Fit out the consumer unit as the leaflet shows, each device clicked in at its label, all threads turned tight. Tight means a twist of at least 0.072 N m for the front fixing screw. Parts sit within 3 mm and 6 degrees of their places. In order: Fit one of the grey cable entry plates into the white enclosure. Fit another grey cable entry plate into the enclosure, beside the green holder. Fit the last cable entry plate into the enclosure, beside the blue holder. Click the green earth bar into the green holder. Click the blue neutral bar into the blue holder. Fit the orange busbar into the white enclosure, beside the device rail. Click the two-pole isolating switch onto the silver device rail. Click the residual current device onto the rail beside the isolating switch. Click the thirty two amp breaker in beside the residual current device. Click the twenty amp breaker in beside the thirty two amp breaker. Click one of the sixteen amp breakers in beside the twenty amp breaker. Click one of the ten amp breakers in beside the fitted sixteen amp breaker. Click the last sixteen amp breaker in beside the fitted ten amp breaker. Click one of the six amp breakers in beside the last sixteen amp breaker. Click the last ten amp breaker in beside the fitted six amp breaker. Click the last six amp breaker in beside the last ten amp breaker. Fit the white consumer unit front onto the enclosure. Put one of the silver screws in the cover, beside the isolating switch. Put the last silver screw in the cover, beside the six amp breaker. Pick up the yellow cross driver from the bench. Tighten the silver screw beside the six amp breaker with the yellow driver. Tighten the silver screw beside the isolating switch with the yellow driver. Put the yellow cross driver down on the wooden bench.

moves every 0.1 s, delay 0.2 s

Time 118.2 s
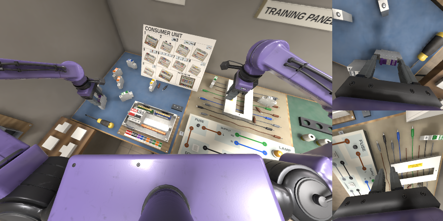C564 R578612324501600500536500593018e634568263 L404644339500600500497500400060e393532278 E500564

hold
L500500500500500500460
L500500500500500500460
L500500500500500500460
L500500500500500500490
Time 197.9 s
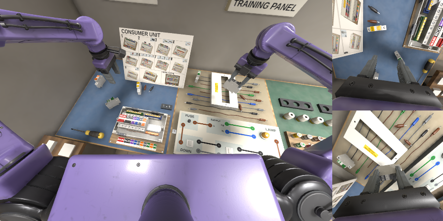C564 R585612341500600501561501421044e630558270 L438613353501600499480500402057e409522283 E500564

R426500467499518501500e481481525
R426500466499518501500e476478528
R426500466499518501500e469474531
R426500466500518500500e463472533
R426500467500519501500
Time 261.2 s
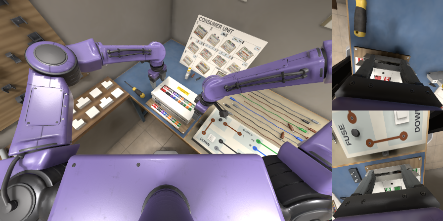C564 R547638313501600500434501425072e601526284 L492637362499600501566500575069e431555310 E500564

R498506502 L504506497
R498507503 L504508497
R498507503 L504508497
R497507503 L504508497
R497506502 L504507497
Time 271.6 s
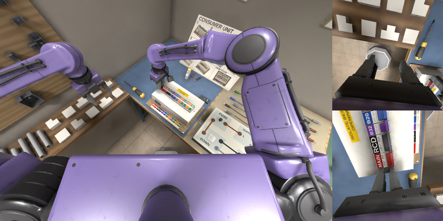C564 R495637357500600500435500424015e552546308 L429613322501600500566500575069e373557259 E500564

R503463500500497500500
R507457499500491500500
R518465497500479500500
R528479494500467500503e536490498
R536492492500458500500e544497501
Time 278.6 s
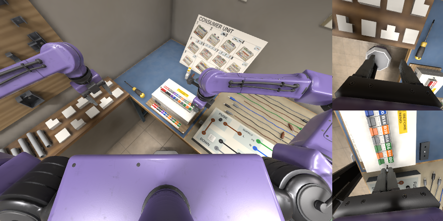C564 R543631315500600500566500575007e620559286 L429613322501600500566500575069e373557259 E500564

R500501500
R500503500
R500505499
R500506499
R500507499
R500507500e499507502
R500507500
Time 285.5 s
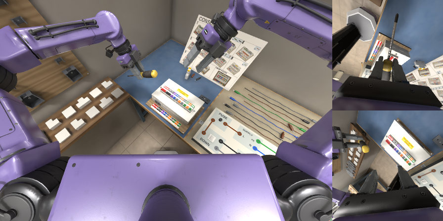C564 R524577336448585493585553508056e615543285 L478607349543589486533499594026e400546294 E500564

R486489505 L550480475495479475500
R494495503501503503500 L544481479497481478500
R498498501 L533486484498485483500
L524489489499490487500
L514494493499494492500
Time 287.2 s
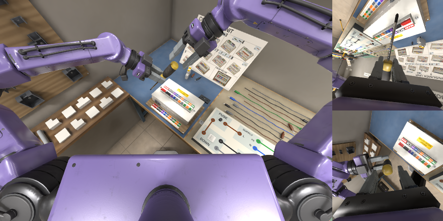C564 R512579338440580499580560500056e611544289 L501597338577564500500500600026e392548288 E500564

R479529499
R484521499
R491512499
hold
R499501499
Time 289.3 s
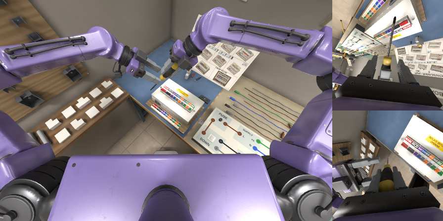C564 R503591338440580498580560500030e607546294 L493591338577564500500499600056e388548283 E500564

L485487500
hold
hold
hold
hold
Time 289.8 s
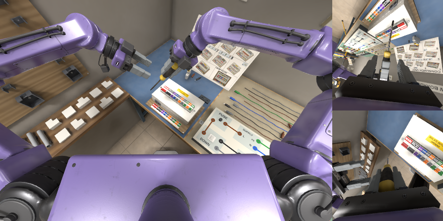C564 R503591338440580498580560500030e607546294 L486585338577564500500500600056e384548279 E500564

R507492499500499499500
R515485498500496498500
R527483496501490494500
R537489492502482489500
R546498488504473482500
R552504485506465478500
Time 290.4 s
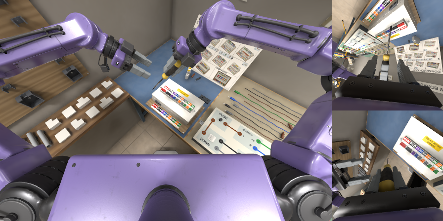C564 R508587337444582495582557505030e609545292 L487585338577564500501500600056e385548279 E500564

R556509484509460475500e501495496
R558510485512458475500e505497494
R557510487514459477500
R554509489516461480500
R545511492514467484500
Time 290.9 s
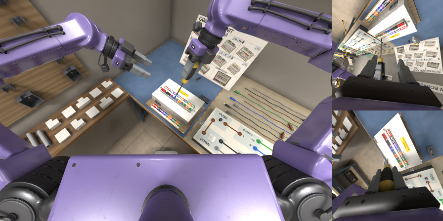C564 R530589331477596486581527552030e611543289 L487585338577564500501500600056e385548279 E500564

R535514494512474488500
R522517496508483492500
R512518498505491496500
R505513499502496498500
R501507500
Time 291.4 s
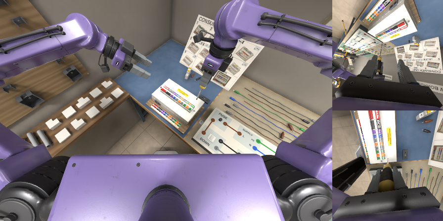C564 R546596328500600499556501583030e617546285 L487585338577564500501500600056e384548279 E500564

hold
hold
R500500500
hold
hold
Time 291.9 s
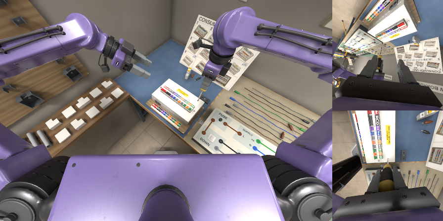C564 R546598329500600500555500584030e617547285 L487585338577564500501500600056e385548279 E500564

R496501488
R491502475
R487504465
R486506463
R490510473500500501500
R495513486e503508500
R499513496
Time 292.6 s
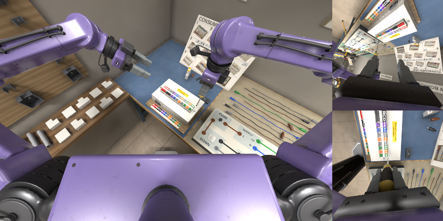C564 R542599318501600500555499584030e618546283 L487585338577564500501500600056e385548279 E500564

R500511500
R500507500
hold
hold
hold
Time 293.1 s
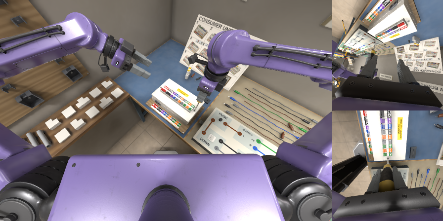C564 R541602316500600500555500583030e619548283 L487585338577564500501500600056e385548279 E500564

hold
R500504501499523500500
R500504501500548500500
R500504501500568500500e496483495
R500503501500575500500e496482494
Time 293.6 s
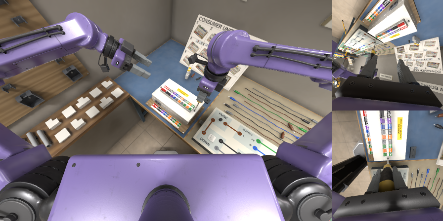C564 R541603316500600500564500577030e618546283 L487585338577564500501500600056e385548279 E500564

R500503501499577500500
R500503501499577500500
R500503501499577500500
R500503500500577500500e492478491
R500503500500577500500
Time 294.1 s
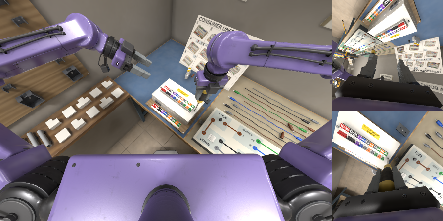C564 R541603317500600500596500472030e616537280 L487585338577564500501500600056e385548279 E500564

R500503500500577501500
R500503501499577501500
R501503501499577501500e485474487
R501503501499578500500
R501503500499578500500e480473485
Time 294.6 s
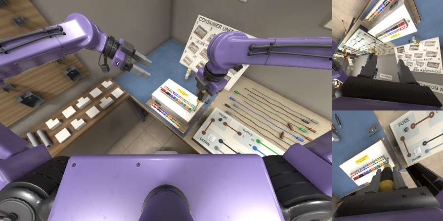C564 R541603317500600500520500402030e611527275 L487585338577564500501500600056e384548279 E500564

R501503500500578500500
R501503500500577500500e481479488
R501503500500577500500e488487493
R500503500499577501500e495495498
R501503500499577501500e499499500
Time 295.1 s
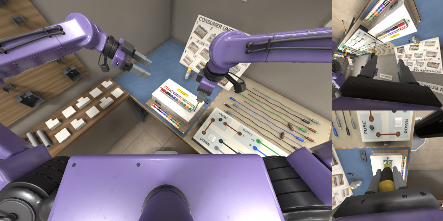C564 R542603317500600501430501429030e603517269 L487585338577564500501500600056e385548279 E500564

R501503499499578501500e500499500
R500503499500578501500e501501500
R500502499500573501500e501501500
R499500500500553501500e502502501
R499498500500525501500e508508503
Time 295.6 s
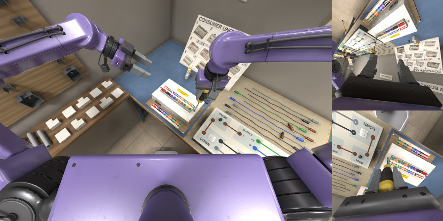C564 R542603316500600500404500529030e603516268 L487585338577564500501500600056e385548279 E500564

R500497500499486501500e517518510
R500497500500455501500e524527514
R500498500500434501500
R500500501500426500500e521531517
R500500501500423500500
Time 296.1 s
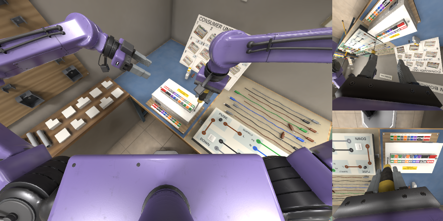C564 R542602316500600500406500534030e609523272 L487585338577564500500500600056e385548279 E500564

R500500501500423500500
R500500501500423500500
R500500500500424500500
R499500500501424500500e508523512
R499500500501423500500
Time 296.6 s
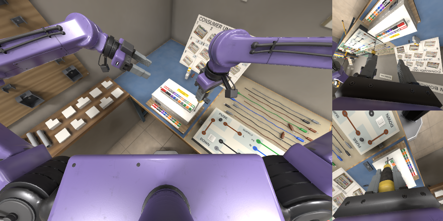C564 R542602316500600500426499432030e615533277 L487585338577564500500500600056e385548279 E500564

R499500500501423500500
R500500500500423499500e506523510
R500500500500423499500
R499500499500423500500
R499500499500423500500
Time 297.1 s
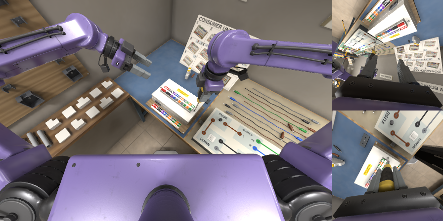C564 R541602317500600500526500404030e618543281 L487585338577564500501500600056e385548279 E500564

R499500499500423500500e504520508
R500500499500423500500
R500500500500423500500
R500500500500423500500e503522507
R500499499500423501500
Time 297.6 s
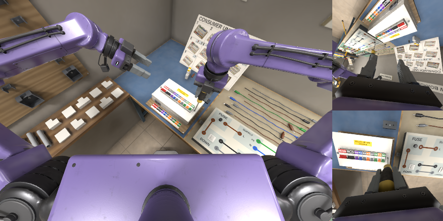C564 R541602316500600500598500480030e619551285 L487585338577564500501500600056e385548279 E500564

R500500499500423501500
R500500499500427500500
R500503499500448500500
R500505500500471500500
L500500500
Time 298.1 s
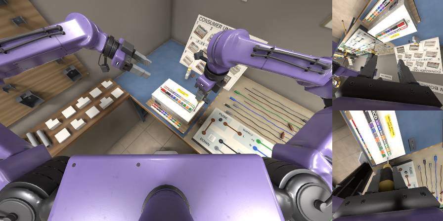C564 R541602316500600500564500577030e619558287 L487585338577564500501500600056e384548279 E500564

hold
hold
hold
R500503500500525501500e501499498
R500503500501550501500
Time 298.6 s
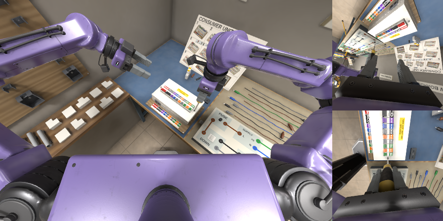C564 R541603316500600500551500586030e619559288 L487585338577564500501500600056e385548279 E500564

R500503500501570500500
R500503501500577500500e500485495
R500503501500578500500
R500504501499579500500
R500504501500578500500
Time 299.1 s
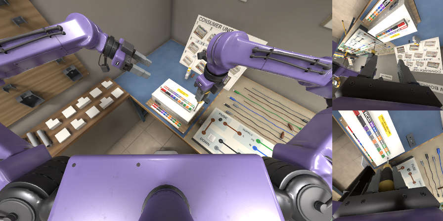C564 R541603316500600500595500530030e619554286 L487585338577564500501500600056e385548280 E500564

R500504501500579500500e497481494
R500504501500578500500e497483494
R500504501499579500500e497483494
R501504501499579500500e496481493
R501504501500579501500e495480492
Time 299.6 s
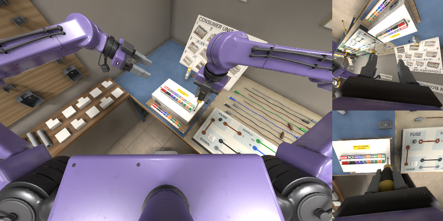C564 R541603317500600501570500429030e618546283 L487585338577564500501500600056e385548280 E500564

R501504500500579501500e495479491
R501504500500578500500e493478491
R501504501499579500500e492478491
R501504501499579501500e490477490
R501504500499579501500e489476489
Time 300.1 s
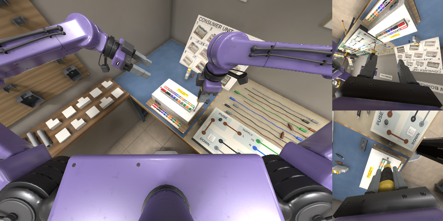C564 R541603317500600501468501405030e616537280 L487585338577564500501500600056e385548280 E500564

R501504500500579501500e488474488
R500504499500579501500e486474488
R500504500499579501500e483472487
R500504500499578501500e480472486
R500503500499575501500e479472485
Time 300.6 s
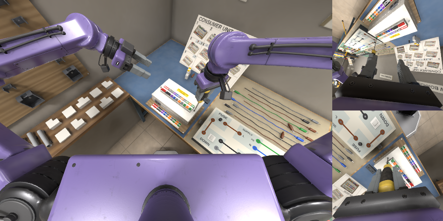C564 R542603317500600501401500485030e611526275 L487585338577564500501500600056e385548280 E500564

R500501500500554501500
R500499500500527501500
R500498500500487501500
R500498501500456500500e515519510
R500499501500434500500
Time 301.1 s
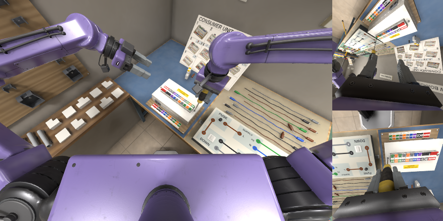C564 R542603316500600500419500558030e606519270 L487586338577564500501500600056e385548279 E500564

R500499501500426501500
R500500501500424500500e518530515
R500500501500423500500
R499500500500423500500
R499500500500423500500e511526513
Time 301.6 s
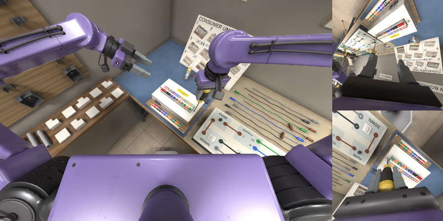C564 R542603317500600500405500470030e613530276 L487585338577564500500500600056e385548279 E500564

R499500500500423500500
R500500500501423500500
R500500500501423500500e507524510
R499500500501423500500
R499500499500424500500
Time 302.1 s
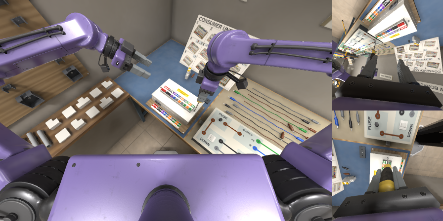C564 R541603317500600500483500401030e617540280 L487585338577564500501500600056e385548279 E500564

R499500499500423500500e503521509
R500500499500423500500
R500500499501423500500
R500500499501423500500e503521507
R500500499501423500500
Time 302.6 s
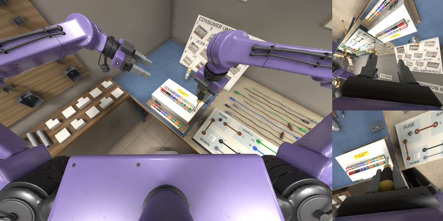C564 R541603316500600500580500440030e619549284 L487585338577564500501500600056e385548279 E500564

R500500499500423500500
R500500500500423500500e501519506
R500500500500423500500
R500501500500427500500e500523507
R500503500501447500500
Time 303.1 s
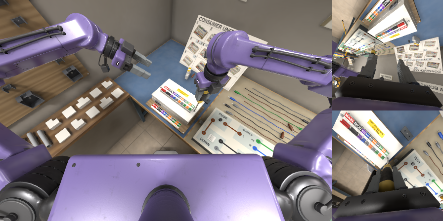C564 R541603316500600500590500544030e619557286 L487586338577564500501500600056e385548279 E500564

R500505500
R500505500
hold
hold
hold
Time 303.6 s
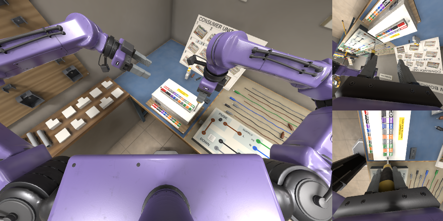C564 R541603316500600500551500586030e619561288 L487585338577564500501500600056e385548280 E500564

R500504501500525501500
R500504501500549501500
R500504501500570501500
R499504501500577500500e500483495
R499504501500578500500e499483495
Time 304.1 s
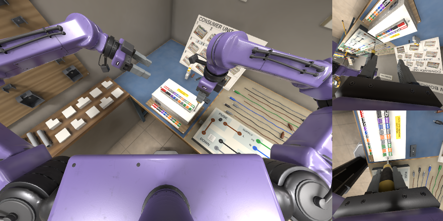C564 R541603316500600500581500559030e620557287 L487585338577564500501500600056e385548280 E500564

R499504501500579500500e498484496
R500504501500579501500
R500504501500579501500
R500504501500578501500
R500504502499578500500e496481494
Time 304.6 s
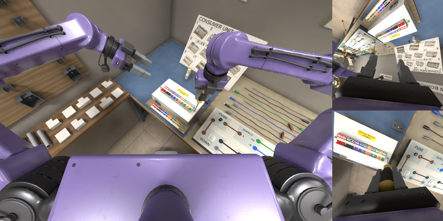C564 R541603316500600501594500465030e619550284 L487585338577564500501500600056e385548279 E500564

R500504502499579500500e496482494
R501504501499579501500e496483493
R501504501500579501500e496481491
R501504500500579501500e495479490
R501504500500579500500e493478491
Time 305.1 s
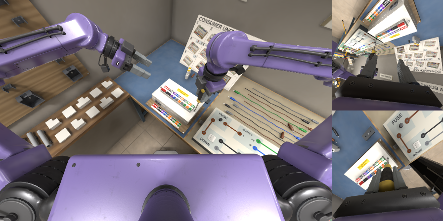C564 R541603317500600500512500401030e618542281 L487585338577564500501500600056e385548279 E500564

R500504501499579500500e491477491
R500504500499579500500e490476490
R501504500499579501500e488476489
R501504500500579501500e488474487
R501504500500579501500e486473486
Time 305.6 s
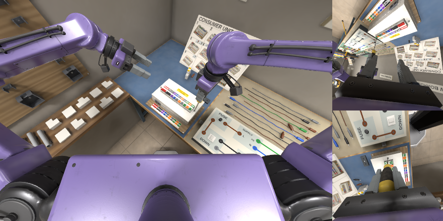C564 R542603317501600500417501444030e614532277 L487585338577564500501500600056e385548279 E500564

R500504500500579501500e482472486
R500504500500575501500e481473485
R500501500500555501500
R500499500500527501500
R500499501500488501500
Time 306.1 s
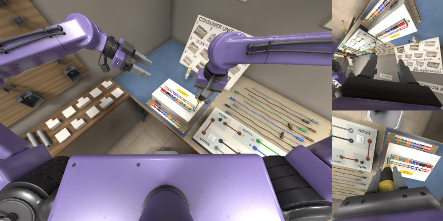C564 R542603317500600500411500547030e607521272 L487585338577564500501500600056e385548279 E500564

R500499501500456501500e514518510
R500499501500434501500
R500499501500426501500e521531516
R499499501500424501500
R499500500500423500500e515530514
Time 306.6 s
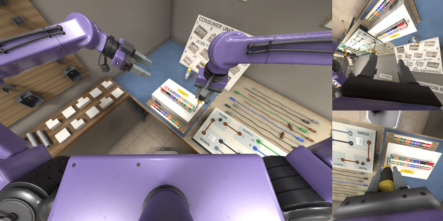C564 R542603316500600500400500503030e611526274 L487585338577564500501500600056e385548279 E500564

R499500500500423500500
R499500500500423500500
R499500500500423500500e509525511
R499500500500423500500
R500500500500423500500
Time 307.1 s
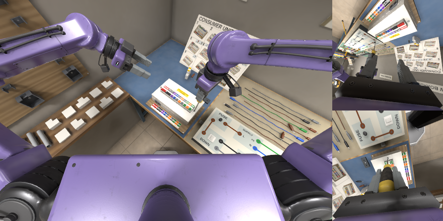C564 R541603317500600500442500418030e616537279 L487585338577564500500500600056e385548279 E500564

R500500500500423500500e506523509
R500500499500423500500
R499500499500423500500
R500500499501423500500e504521507
R500500499500423500500
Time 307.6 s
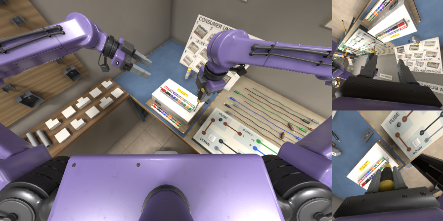C564 R541603316500600500547500412030e618546283 L487585338577564500501500600056e385548279 E500564

R500500499500423500500
R500500499500423500500e502520507
R500500500500423500500
R500500499500423500500
R501500500500423500500e501522506
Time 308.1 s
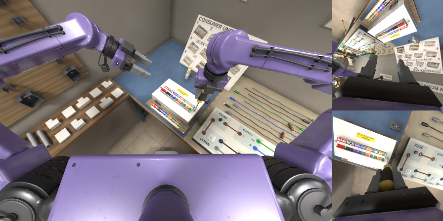C564 R541603316500600500600500501030e619554286 L487585338577564500501500600056e385548279 E500564

R501501499500427500500
R501503500500447500500
R500505500
R500505500
hold
